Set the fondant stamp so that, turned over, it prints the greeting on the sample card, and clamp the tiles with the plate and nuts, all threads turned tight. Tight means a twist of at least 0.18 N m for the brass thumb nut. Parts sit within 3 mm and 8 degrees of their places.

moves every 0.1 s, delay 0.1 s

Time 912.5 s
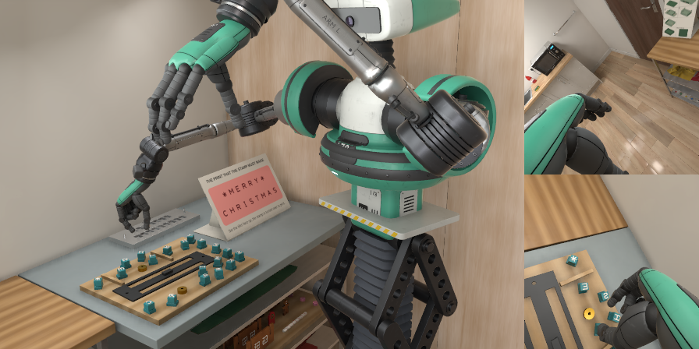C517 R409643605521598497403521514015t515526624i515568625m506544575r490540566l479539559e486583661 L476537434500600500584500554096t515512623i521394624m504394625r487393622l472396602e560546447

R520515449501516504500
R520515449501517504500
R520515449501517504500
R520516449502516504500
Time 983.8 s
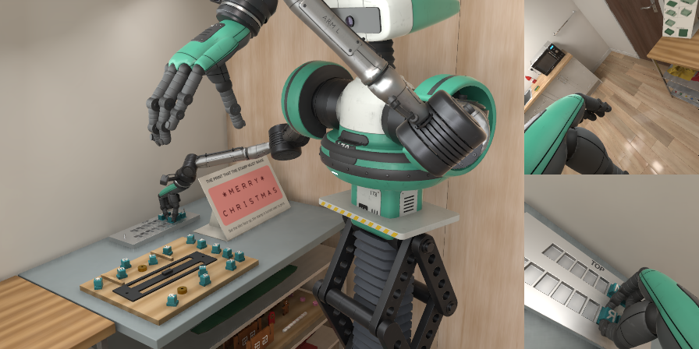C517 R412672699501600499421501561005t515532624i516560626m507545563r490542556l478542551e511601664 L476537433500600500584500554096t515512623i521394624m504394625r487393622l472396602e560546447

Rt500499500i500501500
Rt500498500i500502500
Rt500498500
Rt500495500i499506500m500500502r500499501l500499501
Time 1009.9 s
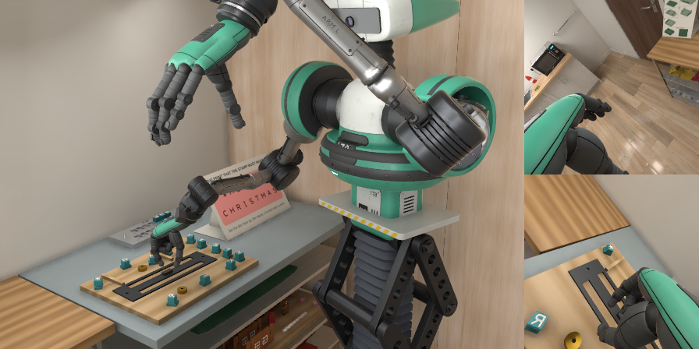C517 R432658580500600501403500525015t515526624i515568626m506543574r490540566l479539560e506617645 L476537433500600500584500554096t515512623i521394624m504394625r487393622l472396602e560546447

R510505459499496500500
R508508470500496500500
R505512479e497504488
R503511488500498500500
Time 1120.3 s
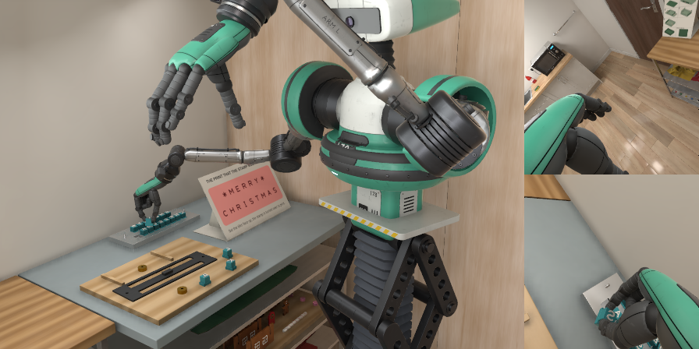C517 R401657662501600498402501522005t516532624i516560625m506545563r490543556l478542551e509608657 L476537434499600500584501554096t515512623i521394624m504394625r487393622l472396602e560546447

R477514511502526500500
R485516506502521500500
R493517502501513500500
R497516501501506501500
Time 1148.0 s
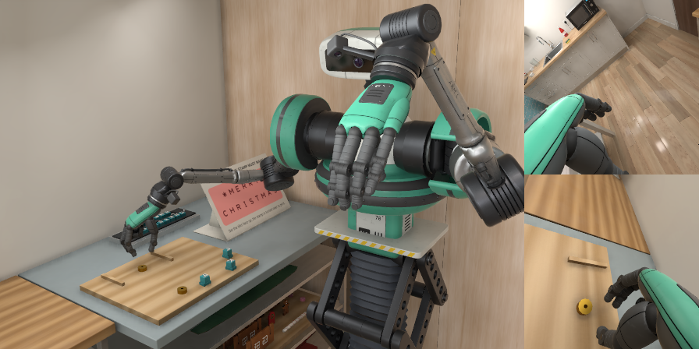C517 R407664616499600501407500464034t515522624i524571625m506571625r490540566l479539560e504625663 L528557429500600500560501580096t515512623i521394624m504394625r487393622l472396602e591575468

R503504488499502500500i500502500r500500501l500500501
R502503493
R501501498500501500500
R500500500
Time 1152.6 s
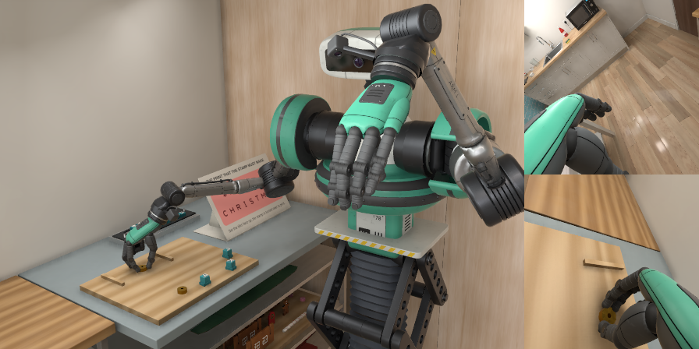C517 R407673610500600500405500468017t515530624i523560625m507564625r490540558l479540552e503628660 L528557429499600500560501580096t515512623i521394624m504394625r487393622l472396602e591575468

R492472517500502500500t501512497m499493497r500501499l500501499
R485475531500504500500
R479483542500505500500r500501499
R476491550500505500500t501513496r500501499
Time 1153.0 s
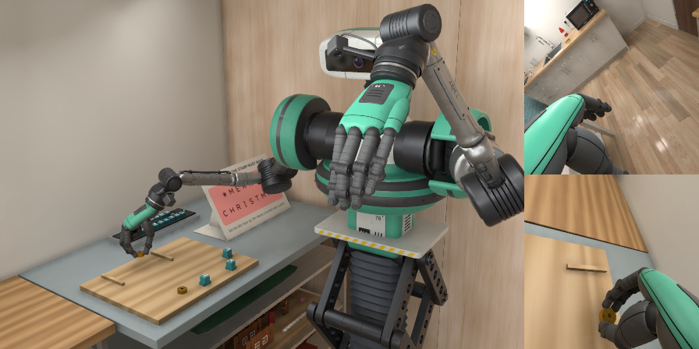C517 R404663616500600500404500471017t515530624i523560625m506563625r490541557l478542551e502626662 L528557429499600500560501580096t515512623i521394624m504394625r487393622l472396602e591575468

R474496552500505500500t501514496i499494498m500493497r500502499
R474498552500505500500
R474498552500505500500t500513496e488490503
R476498551501505500500e486489503
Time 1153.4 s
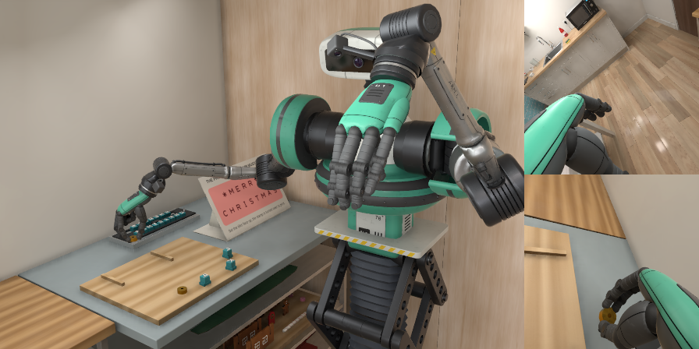C517 R395660636500600499403500477017t515530624i523560625m506563625r490543556l478542551e499623663 L528557429499600500560501580096t515512623i521394624m504394625r487393622l472396602e591575468

R477499549501506500500e485489502
R479501544501505500500
R482502538500504501500
R485504530500503501500
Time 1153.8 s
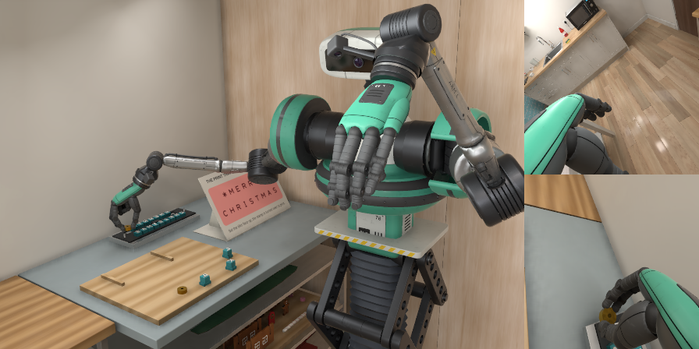C517 R386660656501600499401501484017t515530624i523560625m506563625r490543556l478542551e493619664 L528557429499600500560501580096t515512623i521394624m504394625r487393622l472396602e591575468

R489506523501503501500
R493508515
R496510509501501500500
R498509504500501500500
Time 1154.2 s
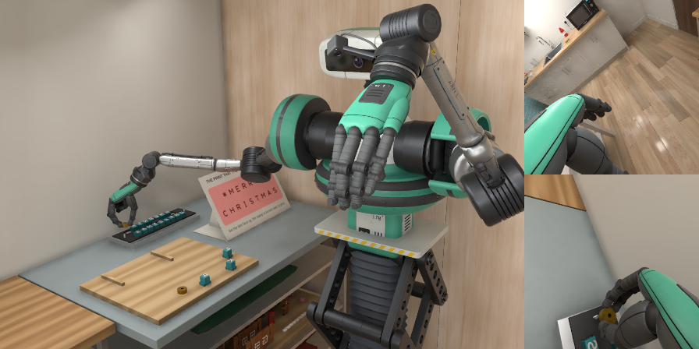C517 R382663666500600500401500488017t515530624i523560625m506563625r490543556l478542551e489618663 L528557429499600500560501580096t515512623i521394624m504394625r487393622l472396602e591575468

hold
hold
hold
hold
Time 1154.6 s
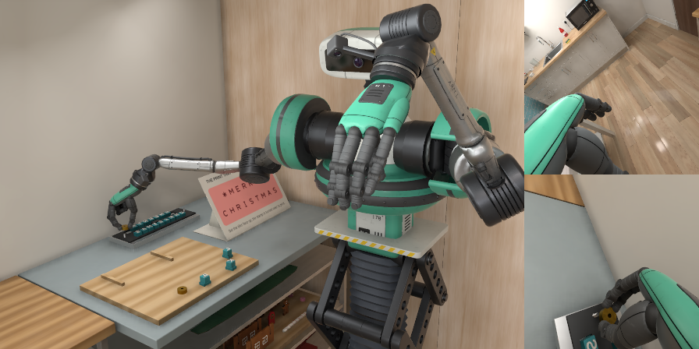C517 R381665667500600500401500489017t515530624i523560625m506563625r490543556l478542551e488618663 L528557429499600500560501580096t515512623i521394624m504394625r487393622l472396602e591575468

R501502497
R502505493
R502507492
R501507493
R499507497
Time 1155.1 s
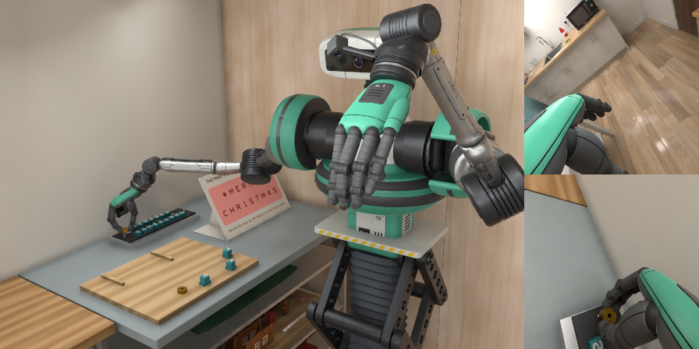C517 R382667665500600500401500489017t515530624i523560625m506563625r490543556l478542551e489619662 L528557429500600500560501580096t515512623i521394624m504394625r487393622l472396602e591575468

R499508500
R499507501
R500508501
hold
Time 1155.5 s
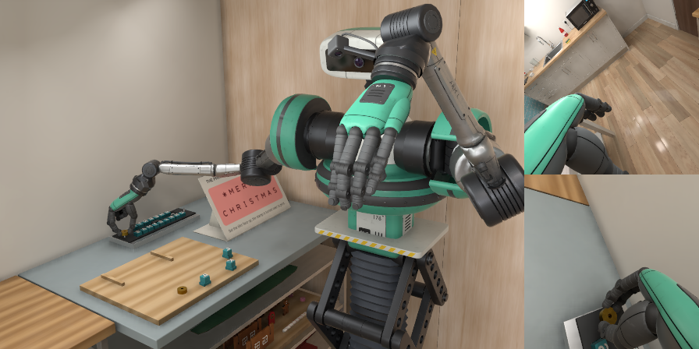C517 R381669665500600500401500489017t515529624i523560625m506562624r490543556l478542551e488620662 L528557429499600500560501580096t515512623i521394624m504394625r487393622l472396602e591575468

R500507502
Rt499514496i500496499
R500506502
hold
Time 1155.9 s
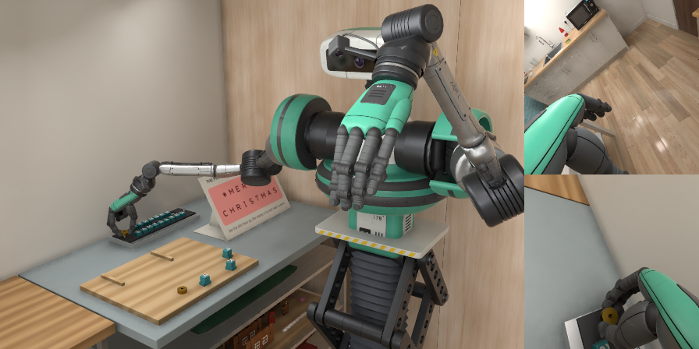C517 R381669664500600500401500488016t515529624i523559624m506562624r490543556l478542551e488620661 L528557428499600500560501580096t515512623i521394624m504394625r487393622l472396602e591575468

R500503502
R500499502
R500497502
hold
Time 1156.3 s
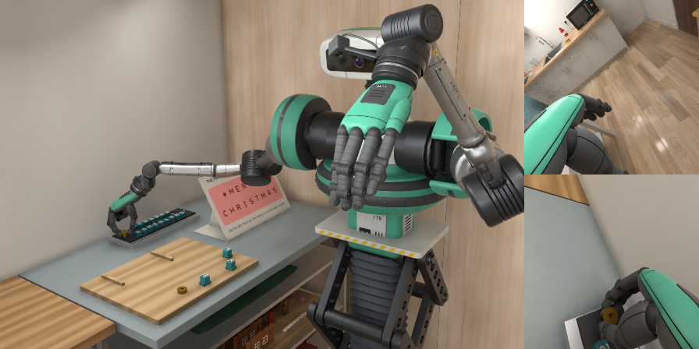C517 R381669665500600500401500488016t514529624i524559625m506563624r490543556l478542551e488620661 L528557429499600500560501580096t515512623i521394624m504394625r487393622l472396602e591575468

hold
hold
hold
hold
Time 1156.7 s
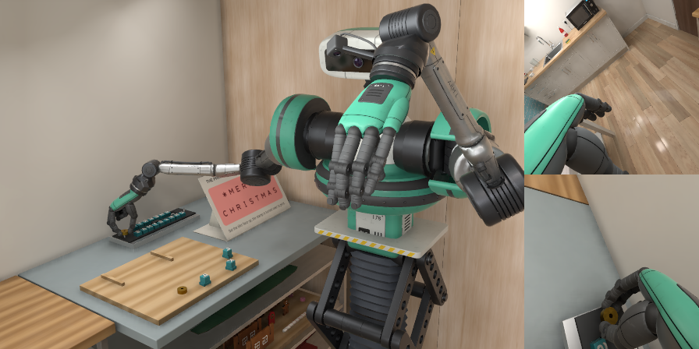C517 R381669665500600500401500489016t514530624i524559625m506563625r490543556l478542551e488620662 L528557429500600500560501580096t515512623i521394624m504394625r487393622l472396602e591575468

R499499499
Rt502514497
hold
hold
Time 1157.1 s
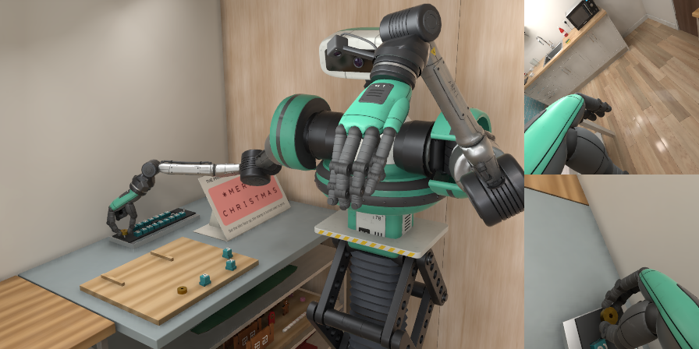C517 R381669665500600500401500489016t514530624i524559625m506564625r490543556l478542551e488620662 L528557429499600500560501580096t515512623i521394624m504394625r487393622l472396602e591575468

hold
R500502500
R500505501
R500507501
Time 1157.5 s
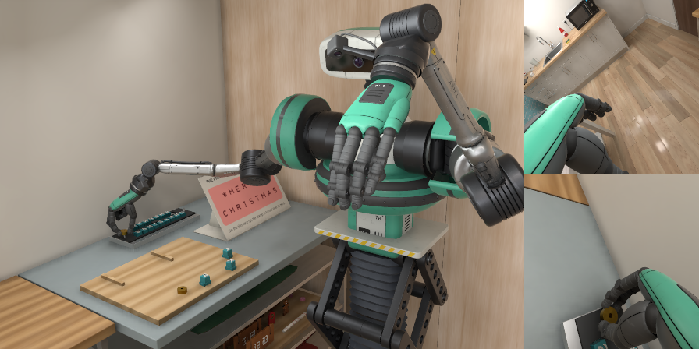C517 R381669665500600500401500489016t515530625i524560625m506564625r490543556l478542551e488620662 L528557429499600500560501580096t515512623i521394624m504394625r487393622l472396602e591575468

R500506500
hold
hold
R500502500
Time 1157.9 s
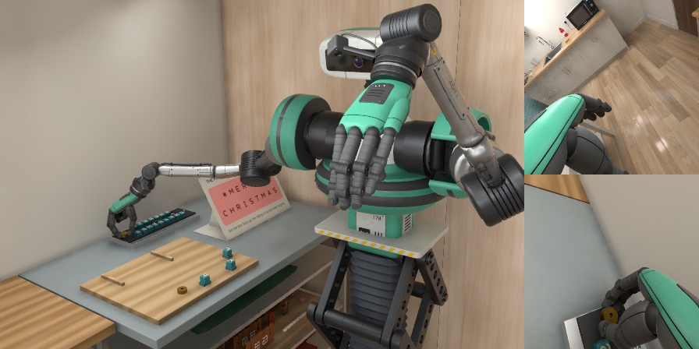C517 R381671665500600500401500489016t515531624i524560625m506564625r490543556l478542551e488620661 L528557429499600500560501580096t515512623i521394624m504394625r487393622l472396602e591575468

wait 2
R499501501500519500500t501515495i499494498m500491496
R499501502500538500500m500490496
R499501501501548500500
R499501501501549500500
